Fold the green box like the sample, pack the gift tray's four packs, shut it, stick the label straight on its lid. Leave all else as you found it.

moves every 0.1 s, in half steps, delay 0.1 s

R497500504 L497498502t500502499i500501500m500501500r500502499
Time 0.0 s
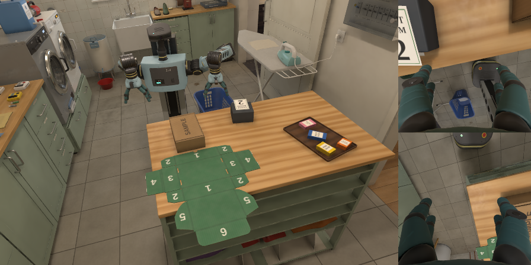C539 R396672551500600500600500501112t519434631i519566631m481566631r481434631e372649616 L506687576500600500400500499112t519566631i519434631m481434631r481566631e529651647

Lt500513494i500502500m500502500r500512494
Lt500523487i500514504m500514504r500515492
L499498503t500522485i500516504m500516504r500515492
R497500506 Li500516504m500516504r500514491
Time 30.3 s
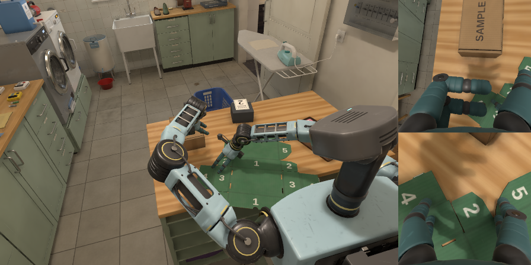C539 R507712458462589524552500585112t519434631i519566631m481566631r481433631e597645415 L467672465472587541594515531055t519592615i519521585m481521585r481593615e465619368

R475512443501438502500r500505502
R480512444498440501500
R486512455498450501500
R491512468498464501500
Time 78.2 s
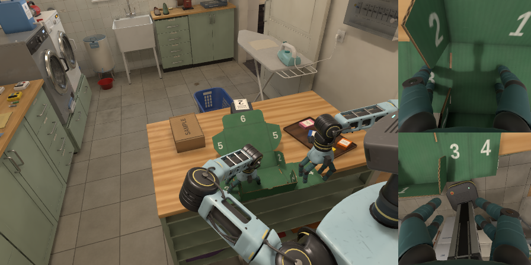C539 R590688414500600493599501513056t519455631i519527631m481528631r481454631e664625416 L526713426494596526597500523112t518566631i519434631m481433631r481568631e485634355

R427488619513490499500t500512500r500512500 Lm500506503r500489504
R428488621514490501500t500512500r500512500 Lm500507503
R439506605t500502500i500497500m500496499r500503500
R458536576508496502500t500509498i500484496m500484496r500515497 Lr500488504
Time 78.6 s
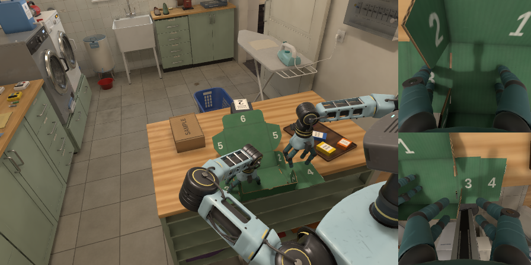C539 R579686433500600499598500518042t519469631i519528631m481528631r481467631e652624419 L526713426494596526597500523112t518566631i519434631m481433631r481567631e485634355

R477566549505498502500t500503499i500497499m500496499r500504499
R489582534t500511498i500489497m500489497r500515497
R495578524t500499501i500509502m500509502r500499501 Lm500508503
R498562517 Lr500487504
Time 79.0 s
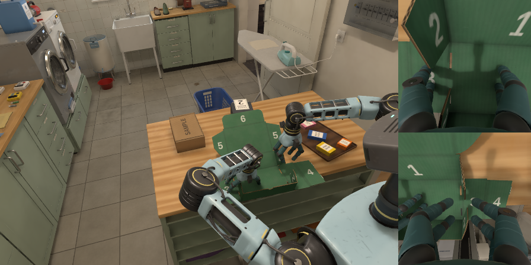C539 R574696441500600501598500519026t519476630i519519629m481518629r481477629e647630421 L526713426494596526597500523112t518566631i519434631m481433631r481567631e485634355

R499540510
hold
Lm500509503
Rr500499500 Lr500486504
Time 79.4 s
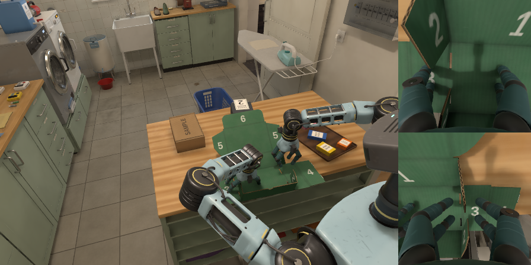C539 R574702443500600501598500519039t519472631i519527631m481527631r481473631e646632422 L526713426494596526597500523112t518566631i519434631m481433631r481567630e485634355

hold
Lr500486505
Rt500508500i500492500m500509500r500491500 Lm500510503
Rt500515500i500489499m500515501r500485501 Lr500485505
Rt500521495i500485496m500515500r500485500
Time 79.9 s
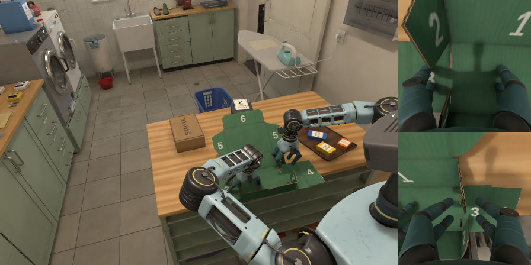C539 R574702443500600501598500519032t519476631i519525631m481532631r481469631e646632422 L526713426494596526597500523112t518566631i519434631m481433631r481568630e485634355

Rt500521493i500486496m500514500r500485500 Lm500510503
Rt500520492i500486495m500511500r500488500 Lr500484505
Rt500517493i500486494m500509500r500491500
Rt500517492i500487494m500507500r500493500
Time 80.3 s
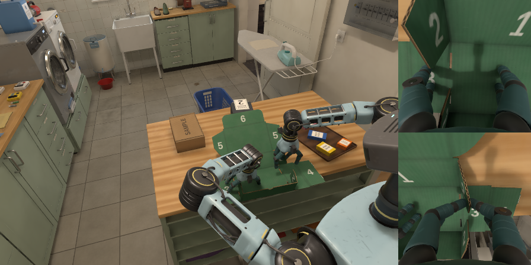C539 R574702443500600501598500519000t519498626i519513628m481548632r481452632e646632422 L526713426494596526597500523112t518566631i519434631m481433630r481567630e485634355

Rt500518489m500507500r500493500 Lm500511504r500483505
Rt500519486m500506500r500494500
Ri500483493m500506500r500494500
Rt500516487i500482492m500506499r500494499
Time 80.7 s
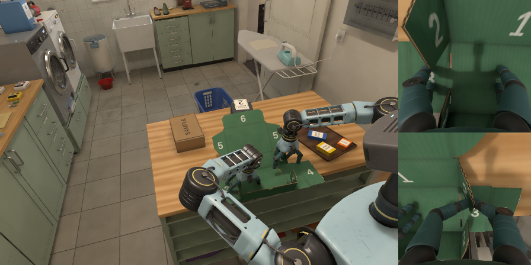C539 R574702443500600501598500519000t519503625i519516629m481555632r481445632e646632422 L526713426494596526597500523112t518566631i519434631m481433630r481567631e485634355

Rm500506499 Lr500482505
Lm500512504
Lr500482506
Lm500512505
Lm500513505
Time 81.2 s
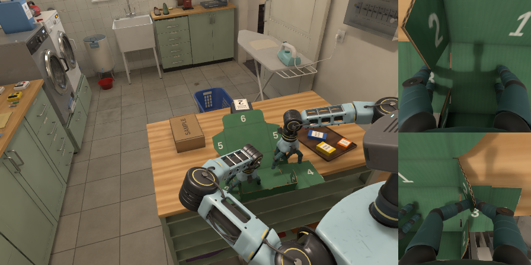C539 R574702443500600501598500519000t518504624i519517629m481561631r481440631e646632422 L526713426494596526597500523112t518566631i519434631m481433631r481567631e485634355

Lr500481506
R499496498 Lr500481505
hold
Lm500513504
hold
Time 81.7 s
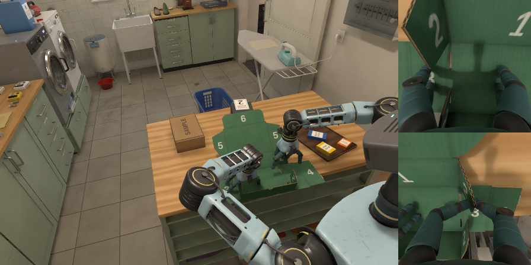C539 R574702443500600501598500519000t518504624i519517629m481562631r481440631e646632422 L526713426494596526597500523112t518566631i519434631m481433631r481567631e485634355

Lr500480505
hold
Lm500514504
R499500494505500497500
R495506482517502493500 Lr500480506
R492512473528504489500e474474494
R493520463537504484500 Lr500479506
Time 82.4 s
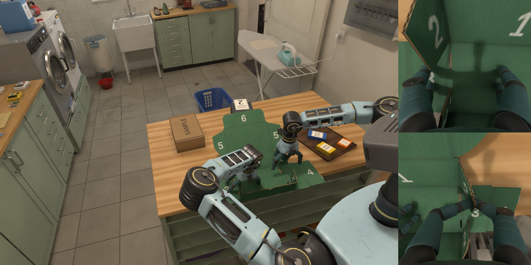C539 R574703441503600508598496518000t518505623i519517629m481562631r481440631e645630422 L526713426494596526597500523112t518566631i519434631m481433631r481567631e485634355

R492526461541504484500 Lm500514504
R495530462541504484500
R495530471536504487500
R497530479525504491500
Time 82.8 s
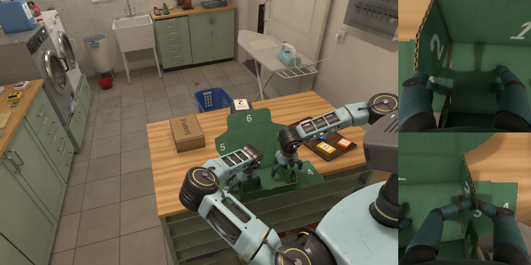C539 R573707436512595530598483514000t518506622i519518630m481562631r481440631e637626420 L526713426494596526597500523112t518566631i519434631m481434631r481567631e485634355

R497526486515502494500 L499514498m500514504r500478506
R498522492509502495500 L499506498
R500516496 L498486497m500514504
Rm500505500 L499456494
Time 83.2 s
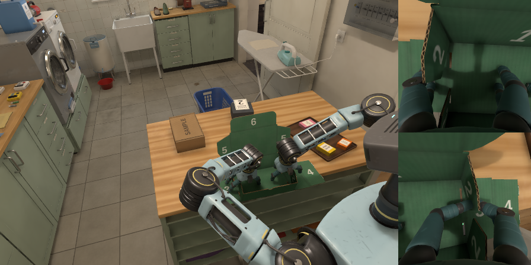C539 R572709435514592537597480511000t518507621i519519630m481562631r481440631e633626420 L527713425493596526597500523112t518566631i519434631m481439633r481563632e485634355

R502514499m500505499r500499501 L500428491
Rm500505499r500501502 L500406488m500494499r500501500
Rm500506498r500503502 L502400487m500489497r500515496
L502400487m500489497r500517495
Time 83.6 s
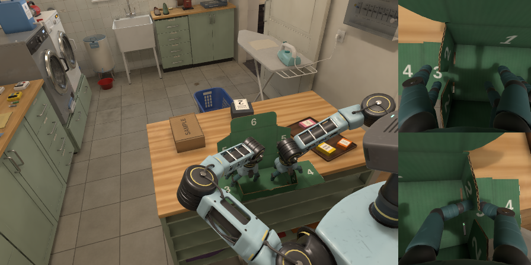C539 R572709435513592537598481511000t518507621i519519630m481566630r481441631e634626420 L526702424492596526597501523112t518566631i519434631m481444634r481550636e484630353

Rr500501502 L479418475497496495500m500493497r500513496
L436448455493492483500e451494429
L396476437490490474500m500498499r500504499e429516398
L370494424488488466500e423536378
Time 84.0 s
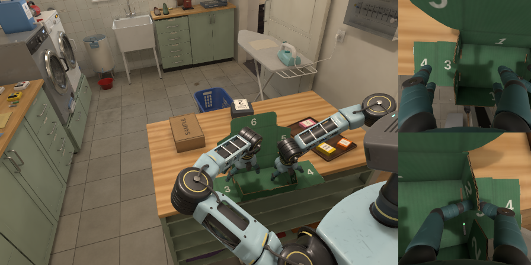C539 R572709435513592536598482511000t518507621i519519630m481571629r481441632e634626420 L519689418498597524596496526112t518566631i519434631m481435631r481565632e478626342

L360502418487486464500e433546375
L359504416487486464500e446548374
L368520416488484463500e460552383
L380546416493480463500e471554386
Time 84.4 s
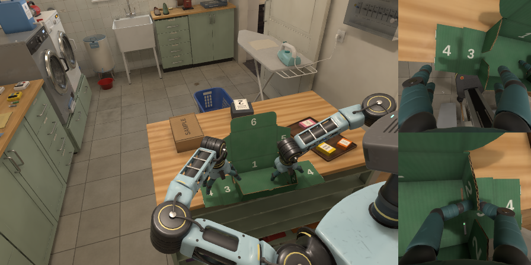C539 R572709434512592536598482511000t518507621i519519630m481571629r481442633e634626420 L497690405516597518591479534112t518566631i519434631m481434631r481566631e468633321

L392572414495478462500
L403592412497474463500
L410602413499472462500
L413606414499472462500
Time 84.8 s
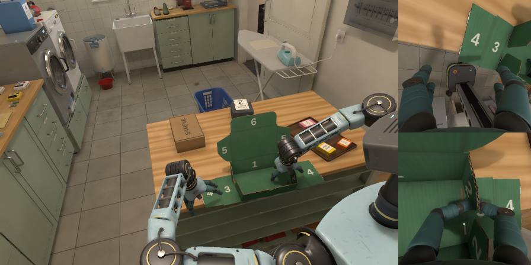C539 R572709434513592536598482511000t518507621i519519630m481571629r481442633e634626420 L481703391534592520579460546112t518566631i519434631m481434631r481566631e465643304

L429610425503470464500
L454612446507470467500
L485616469512468468500
L510618490516468471500
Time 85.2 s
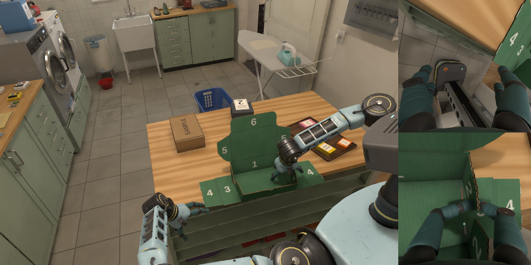C539 R572709434513592536598482511000t518507621i519519630m481571629r481442633e634626420 L472718382547584528563446555112t518566631i519434631m481434631r481566631e466648297

L524598507514472476500
L533562518510480485500
L538526527508488493500
L540502530505492497500
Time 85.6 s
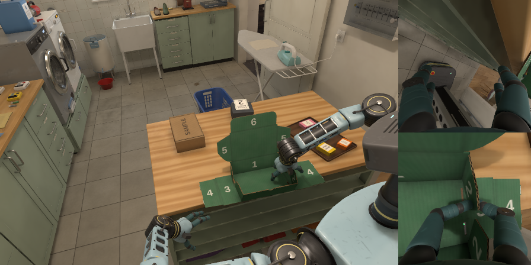C539 R572709434513592536598482511000t518507621i519519630m481571629r481442633e634626420 L477733384553574541547434559112t518566631i519434631m481434631r481566631e466652298

L533494527
hold
L512498509
hold
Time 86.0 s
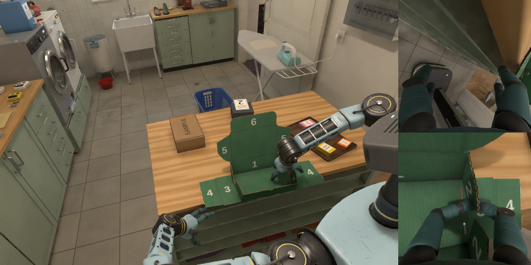C539 R572709434513592536598482511000t518507621i519519630m481571629r481442633e634626420 L481732387553573543545433559112t518566631i519434631m481434631r481566631e466652299

hold
hold
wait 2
L506482503t500487500i500512500m500512500r500488500
L512462505
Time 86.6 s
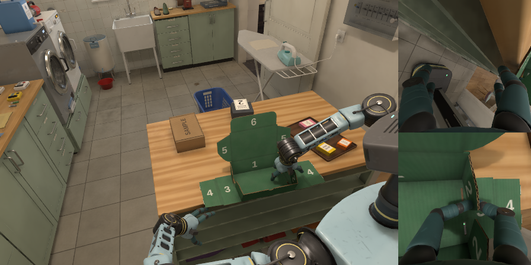C539 R572709434513592536598482511000t518507621i519519630m481571629r481442633e634626420 L481732387553573543545433559112t518566631i519434631m481434631r481566631e466652299

L518434511502504503500t500488500i500511500m500512500
L520414519503510505500t500489500i500510499m500511500r500491499
Re484506500 L526402538505514509500t500488500i500511500m500511500r500490500e498476508
L531398560506518510500t500489500i500511500m500511500r500489500
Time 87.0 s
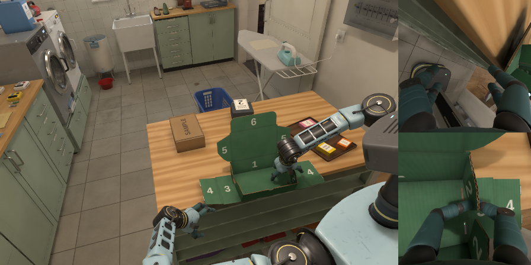C539 R572709434513592536598482511000t519507621i519519630m481571629r481443633e634626420 L483722389552574543548433557081t519546631i519449631m481449631r481552631e466651297

L543400572508520507500t500489500i500512500m500511500r500489500
L553406571508520502500t500495500i500511500m500511500r500489500
L564416558505516493500t500496500i500511500m500510500r500489500
R504516500501498493500 L575430545503510485500i500505500m500504500r500496500
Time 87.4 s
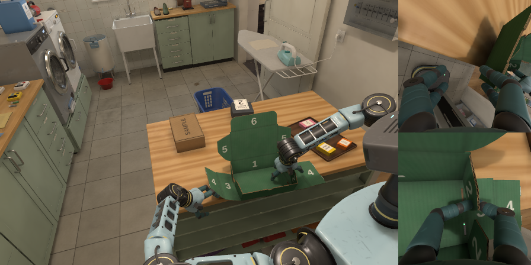C539 R572709435513592537598482510000t518507621i519519630m481571629r481442633e634626420 L491704400555573540555432548054t518533631i519463631m481463631r481536631e465646304

R505518497499496498500 L587452534502500474500i500501500r500500499
R509520495497494502500 L595472527501492469500t500492498i500512498m500512498r500490498
R510522494497492506500 L601484521499486469500t500485496i500521495m500522495r500479495
R510524492498492508500 L603492516498484471500t500489497i500518496m500518496r500482496
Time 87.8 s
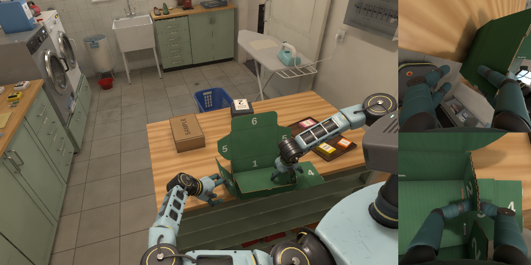C539 R572710434509593537598486512000t518508621i519519630m481571629r481442633e636626420 L505698405564564542544424548034t519524629i519474630m481474630r481527630e465646308

R510522492496492509500 L600504511494486481500t500499500i500508498m500508498r500492498e501498522
R508522493497492506500 L593512507491490489500t500507502i500497501m500497501r500503501e501492527
L574510509488496502500t500509503i500492503m500492503r500507503
L553504514486502512500t500509502i500491502m500491502r500507502
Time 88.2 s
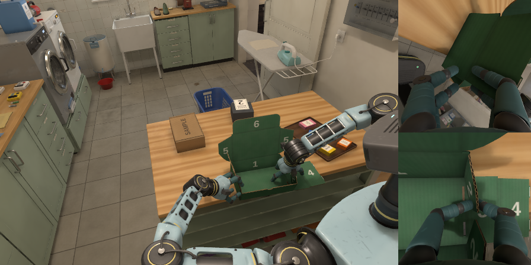C539 R573711433502593537599492514000t518508621i519520630m481571629r481442633e641627421 L519698406566561544534423554024t519519628i519479629m481479629r481522629e465645311

R505516497 L541502521481508524500t499501502i500498501m500498501r500500501
L532502525480510530500t499505503i500496501m500497501r500503501
L522502520484508525500t499514504i500495501m500495501r500505501
Lt499506504i500500501m500501501r500501501
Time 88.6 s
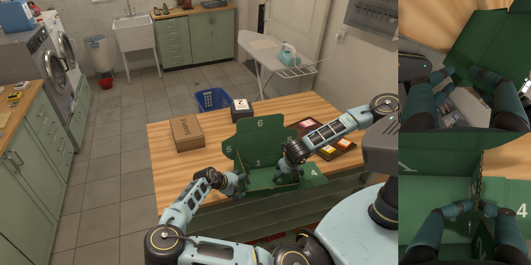C539 R573711433501593536599493515000t519508621i519521630m481571629r481447634e642627421 L523698409559571538544432558024t519515627i519475630m481475630r481523630e466641317

Lt499516504i500496500m500496500r500507501
Lm500496500
L511506508i500496500
Lr500506500
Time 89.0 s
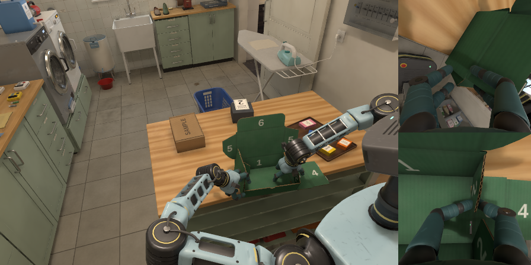C539 R573711433501593536599493514000t519507621i519521630m481571629r481449634e642627421 L523698409557574537547435559030t520517628i519471631m481471631r481526630e467638320

R503518498
L510502501t499515503i500498500m500499500r500506500
L503500489498502501500t499519503i500494500m500495500r500510501
L499498482500500500500t499523503i500490500m500490500r500514501
L497496479t499523503i500489500m500489500r500514500
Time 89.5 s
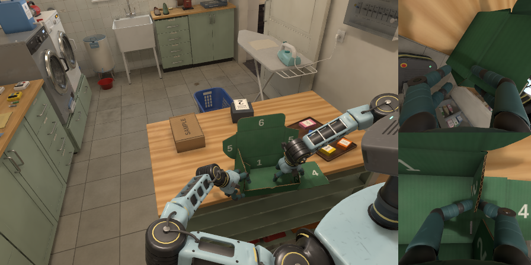C539 R573711433501593536599494515000t519507621i519521630m481571629r481449634e642627421 L522699408556574537547435559037t520520628i519467631m481467631r481531631e466639318

L498494480t499525502r500512500
Rr500491497 L502494483t499525501r500509499
Rr500492497 L496494489503512498500t498525500r500507500
Rr500493497 L481498495508530493500t498520499
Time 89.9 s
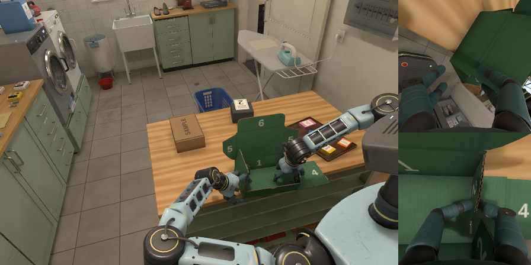C539 R573711433501594535599494515000t519508621i519521630m481571629r481448634e642627421 L522698405556574537546435560061t520535631i519458631m481458631r481542631e466639315

Rr500490496 L463502500511548487500t498513499r500501500
Rr500487496 L452502504515560482500t499506499r500498500
R499516498498498497500r500485495 L452500508519562480500t499500500r500497500
Rr500495500 L461498513522558478500t500496501
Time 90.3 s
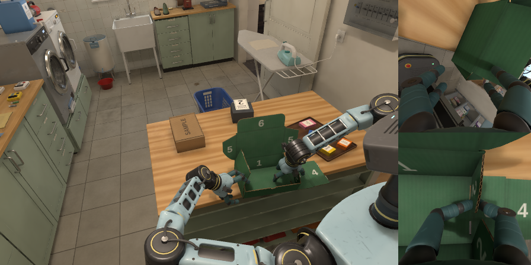C539 R573711433502593536599492515000t519508621i519521630m481571629r481444631e641627421 L516698404569568526555428543081t518555630i519457631m481458631r481545631e466644318

L469496518524552477500t500494501e511522560
Rr500502502 L474496519524550477500t501493501
Rr500503503 L480496525520540482500t501493501
Rm500499500r500503503 L486496533512522489500t501494500
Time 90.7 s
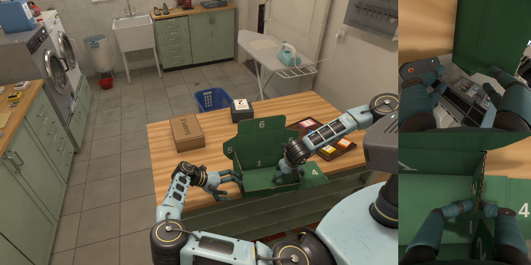C539 R573711433501594535599493515000t519508621i519521630m481571629r481441631e641627421 L511697407582556511554418516074t518548631i519457631m481458631r481543631e468648328

L490496540506504494500t501495500
L495494544501494497500
L497496536496482500500
L502496520488466502500
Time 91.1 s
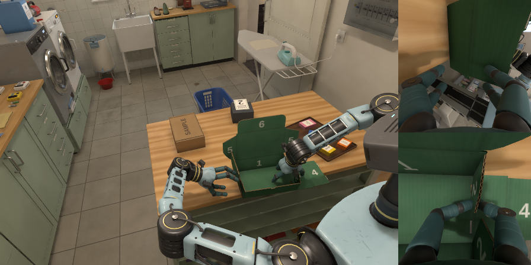C539 R573711433500594535599494516000t519508621i519521630m481570629r481441633e642627421 L510696413585553509552415511068t519542631i519457631m481458631r481543631e470649334

L504498503481450504500t500501500
L506498490478442501500
L507498487479446500500
hold
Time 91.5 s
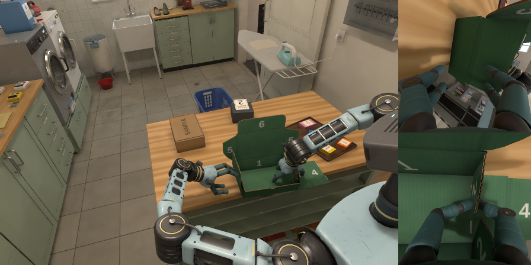C539 R573711433500594535599494516000t519508621i519521630m481570629r481441633e642627421 L510696414580555523548418529069t519542631i519457631m481458631r481542631e468647327

hold
hold
L501502502500498500500
Le501494502
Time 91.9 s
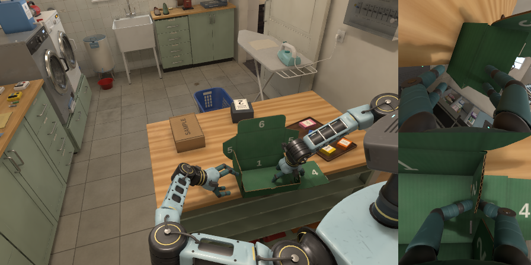C539 R573711433500594535599494516000t519508621i519521630m481570629r481441633e642627421 L510696413576557531543419541069t519543631i519457631m481458631r481542631e466646322

hold
L502500499
hold
hold
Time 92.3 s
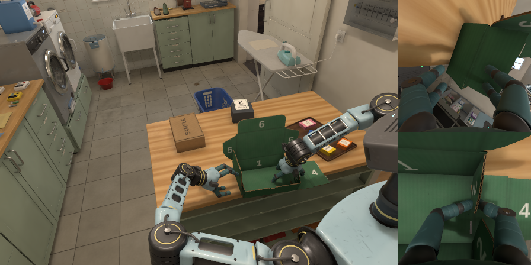C539 R573711433500594535599494516000t519508621i519521630m481570629r481441633e642627421 L511696413576556532543419541069t519543631i519457631m481458631r481542631e466646322

L515498498493492499500
R502516499 L529496498486484499500
L545498498481478499500
R503518498 L554502495478476498500
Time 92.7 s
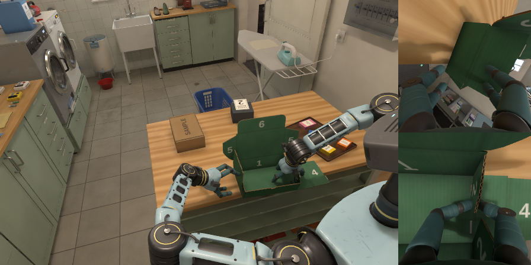C539 R573711433500594535599494516000t519508621i519521630m481570629r481441633e642627421 L513696413575558533540421547069t519543631i519457631m481458631r481542631e466644321

L556514485478476498500r500501501
L554522477479480500500r500502501
L547520485484488504500
L540512503487496510500
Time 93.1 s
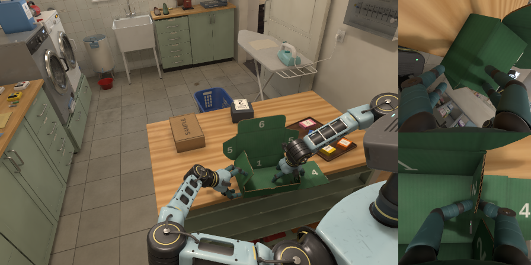C539 R573711433500594535599494516000t519508621i519521630m481570629r481441633e642627421 L521698411571561535533427560069t519543631i519457631m481458631r481544631e466643320

L532506516493502516500r500499500
L523502521496508521500e516468549
L516500521498510524500r500499500
L511498519498512524500
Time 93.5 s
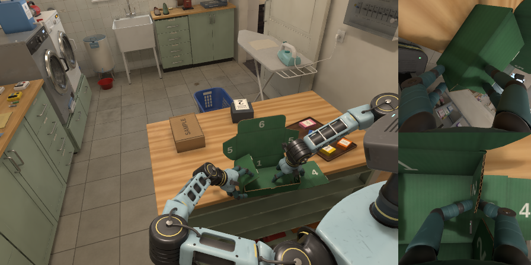C539 R573711433500594535599494516000t519508621i519521630m481570629r481441633e642627421 L526699412566568532539433563069t519543631i519457631m481457631r481543631e468638326

L509500516t499500500
hold
Lm500506501
L501502506
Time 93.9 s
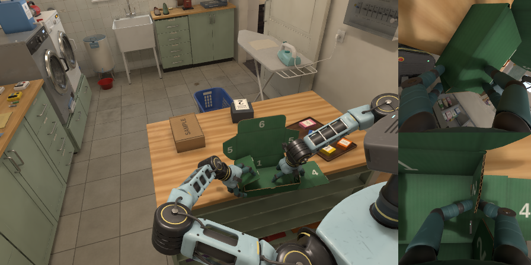C539 R573711433500594535599494515000t519508621i519521630m481570629r481441633e642627421 L527699414561574529547437562069t518542631i519457631m481454631r481543631e469636329

L499502503501502502500m500506501
hold
L501502502t501501501
Lm500504500
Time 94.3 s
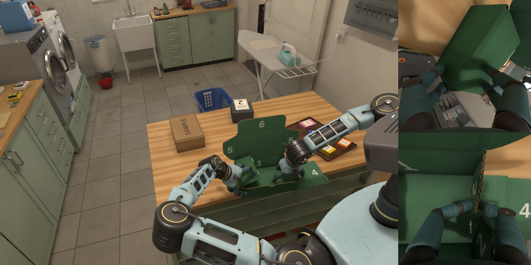C539 R573711433500594535599494515000t519508621i519521630m481570629r481441633e642627421 L527699414561574529548437561069t518542631i519457631m481458631r481543632e469636330

hold
hold
Lm500502500
L500500504t500489500i500510500m500500499r500489500
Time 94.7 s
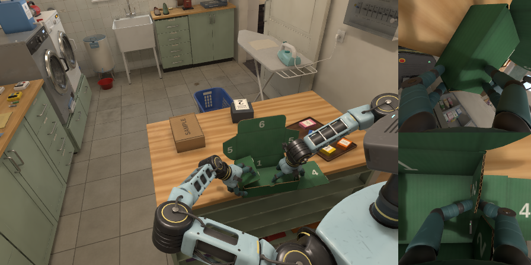C539 R573711433500594535599494515000t519508621i519521630m481570629r481441633e642627421 L527699414561574529548437561069t519543632i519457631m481459631r481543632e469636330

L500498504501498502500t500491499i500516499m500515499r500485499
L500500504503498505500t500481497i500531494m500532494r500470494
L501502502501500511500t500474494i500538488m500544487r500463488
L503504501498504517500t500482496i500529491m500530491r500475492
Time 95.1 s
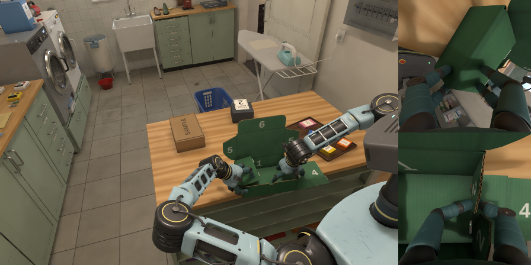C539 R573711433500594535599494515000t519508621i519521630m481570629r481441633e642627421 L527699414559575530549438561038t519528630i519473630m481477629r481518628e470635329

L508504502494506526500t500495499i500515496m500511497r500497499
R503518498 L513504507490508531500t500506502i500502500m500497501r500516506
L515504506486510536500t500512503i500493502m500489503r500524507
L512506505485510531500t500514502i500488502m500486502r500523505
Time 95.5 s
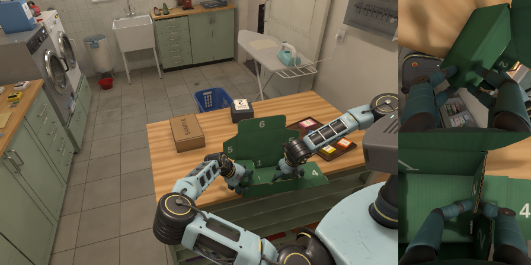C539 R573711433500594535599495515000t519507621i519521630m481570629r481442633e642627421 L527699414549583526559447561032t519526629i519478629m481480629r481516628e471631332

Lt500509501m500488502r500515502
L504506503t500502501i500496501m500495501r500505501
Lt500491500i500506500m500505500r500493499
Lt500488499i500511498m500511498r500487498
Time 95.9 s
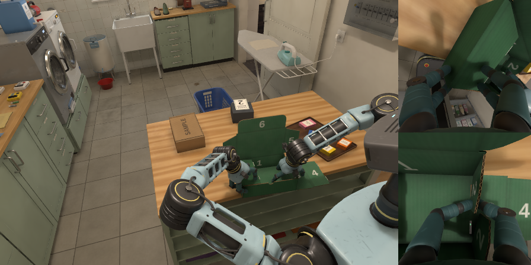C539 R573711433500594535599495515000t519507621i519521630m481570629r481441633e642627421 L528700414540589520566456561050t519536631i519470631m481470631r481531631e476626338

Lt500487498i500514497m500514497r500487497
Lt500493499i500509499m500506499r500495499
hold
R500500500500500500500 L500500500500500500500i500506499m500501500r500502501
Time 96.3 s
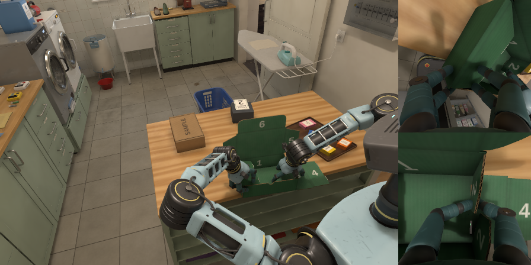C539 R573711433500594535599495515000t519507621i519521630m481570629r481441633e642627421 L528700414540589520566457561041t519530631i519473631m481477630r481521629e476626338

hold
hold
Rm500501500r500495497
hold
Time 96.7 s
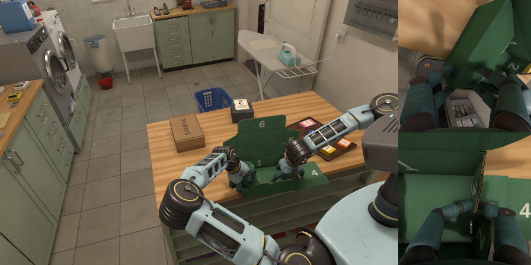C539 R573711433500594535599495514000t519507621i519521630m481570629r481442633e642627421 L528700414540589520566457561041t519530631i519473631m481476630r481522630e475626338

Rr500495496 Lt500497500i500505499r500502500
R503504498499498498500r500499498 Lt500498500i500503499m500499500r500503500
R504512495499498494500r500501500 L503502498t500499500i500502500m500497501r500504501
R506516494500496491500r500502501 Li500501500r500504501
